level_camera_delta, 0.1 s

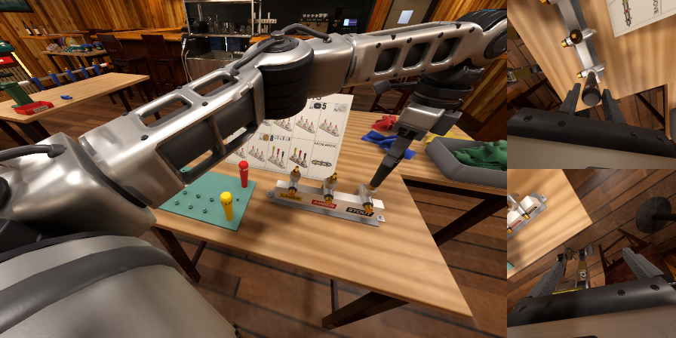R 423 145 35, 0 100 0, 82 0 -57, 110. L 315 233 301, 0 100 0, 77 0 64, 40. Base. Head 34 42. Camera 456, 0 67 74, 100 0 0

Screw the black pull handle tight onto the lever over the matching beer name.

R500500500 L500500500500496500500 B500500500 E499500
